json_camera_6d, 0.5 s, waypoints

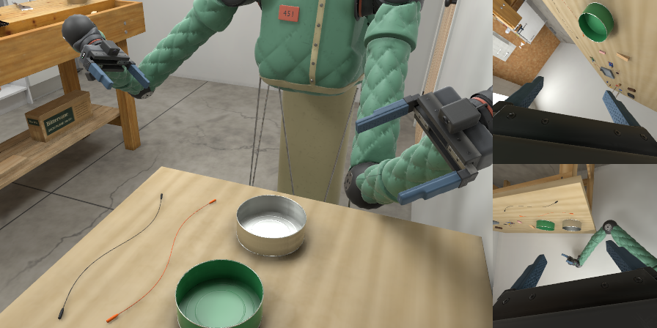R -295 -201 1000, 67 69 -26, 51 -18 84, 110. L 183 -8 534, -93 37 4, 29 79 -54, 110. Camera 546, 1 -86 -51
{"right": {"position": [-0.295, -0.201, 1.000], "rotation": [-0.534, 0.698, 0.476, 0.515, -0.178, 0.839], "gripper": 0.110}, "left": {"position": [0.183, -0.008, 0.534], "rotation": [0.231, 0.487, 0.842, 0.295, 0.790, -0.538], "gripper": 0.110}}

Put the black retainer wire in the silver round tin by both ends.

{"right": {"position": [-0.290, -0.191, 0.998], "rotation": [-0.537, 0.670, 0.512, 0.531, -0.203, 0.822], "gripper": 0.105}, "left": {"position": [0.161, -0.002, 0.535], "rotation": [0.290, 0.541, 0.790, 0.301, 0.732, -0.612], "gripper": 0.105}}
